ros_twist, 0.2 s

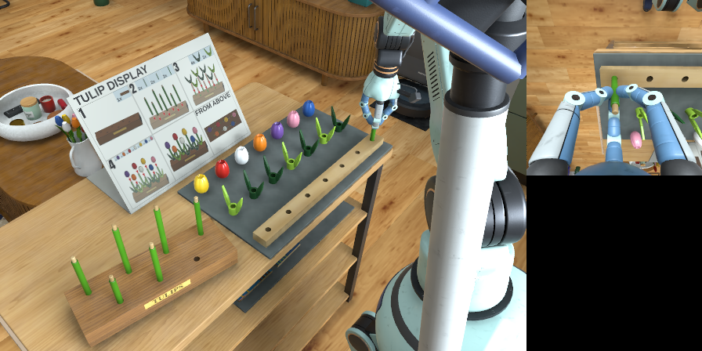R 320 -369 91, 0 -1 -100, 51 86 -1, 6, tips 0 -11 146, 11 6 146, -9 5 146. Base. Camera -118 590 833, 48 -55 -68, -76 -65 0

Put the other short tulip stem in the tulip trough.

twist: {linear: {x: 0.003, y: 0.011, z: 0.090}, angular: {x: 0.00, y: 0.00, z: 0.00}}
gripper: {position: 0.000}
thumb: {thumb_x: 0.000, thumb_y: 0.000, thumb_z: 0.000}
index: {index_x: 0.000, index_y: 0.000, index_z: 0.000}
middle: {middle_x: 0.000, middle_y: 0.000, middle_z: 0.000}
cmd_vel: {linear: {x: 0.000, y: 0.000}, angular: {z: 0.00}}
